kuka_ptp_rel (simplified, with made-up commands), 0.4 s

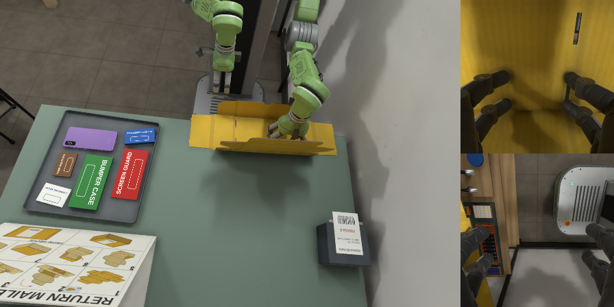R joints -26 -45 84 77 66 -155 -90, 354 -62 63, 0 0 -100, -100 -4 0, 107, tips 19 -61 147, 18 62 147, -18 62 147, -18 -62 147. L joints -3 4 43 64 126 140 41, 550 173 18, 5 -1 -100, -3 100 -1, 59, tips 18 37 147, 18 -38 146, -18 -38 146, -18 38 146. Torso joints 677. Base. Camera 976 -60 808, -41 6 -91, -7 99 10

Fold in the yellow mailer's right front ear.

R: PTP_REL {A1 4.50, A2 11.97, A3 -9.32, A4 -6.58, A5 -7.68, A6 9.34, A7 -12.34}
R: GRIP(102.5)
R: SET_thumb({thumb_x 0.0, thumb_y 1.2, thumb_z 0.0})
R: SET_index({index_x 0.0, index_y -2.8, index_z -0.5})
R: SET_middle({middle_x 0.0, middle_y -2.8, middle_z -0.5})
R: SET_ring({ring_x 0.0, ring_y 2.8, ring_z -0.5})
L: PTP_REL {A1 0.01, A2 0.01, A3 0.12, A4 -0.02, A5 -0.14, A6 0.20, A7 -0.15}
L: GRIP(77.5)
SET_torso({t1 -0.9})
